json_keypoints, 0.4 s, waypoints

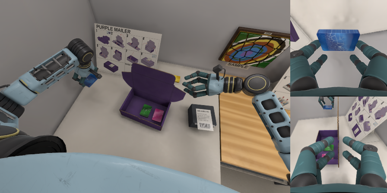R 479 -84 1078, 14 89 -42, 99 -17 -2, 17, tips 19 -17 131, 19 16 131, -19 17 131, -19 -17 131. L 470 422 991, 11 36 -93, -96 28 -1, 71, tips 18 43 131, 19 -45 131, -19 -35 131, -19 35 131. Base. Head 13 59. Camera 119 17 1515, 50 12 -86, 23 -97 0
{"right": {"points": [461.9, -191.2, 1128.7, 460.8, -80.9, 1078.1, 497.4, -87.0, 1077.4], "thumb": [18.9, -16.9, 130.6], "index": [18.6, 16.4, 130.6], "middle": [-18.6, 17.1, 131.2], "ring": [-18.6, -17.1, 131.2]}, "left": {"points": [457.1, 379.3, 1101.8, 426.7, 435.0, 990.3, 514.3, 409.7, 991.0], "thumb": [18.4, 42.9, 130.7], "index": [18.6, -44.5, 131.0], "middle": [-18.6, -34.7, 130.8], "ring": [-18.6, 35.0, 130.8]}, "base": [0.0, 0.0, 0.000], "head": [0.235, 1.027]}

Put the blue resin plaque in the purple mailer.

{"right": {"points": [462.1, -191.9, 1128.6, 460.9, -81.5, 1077.9, 497.8, -87.8, 1077.3], "thumb": [18.9, -17.1, 130.7], "index": [18.6, 16.8, 130.7], "middle": [-18.6, 17.4, 130.7], "ring": [-18.6, -17.5, 130.8]}, "left": {"points": [435.5, 203.2, 1086.6, 407.5, 255.0, 975.5, 481.5, 239.3, 975.2], "thumb": [18.4, 37.9, 130.8], "index": [18.6, -35.5, 131.1], "middle": [-18.6, -34.6, 130.8], "ring": [-18.6, 35.1, 130.8]}}
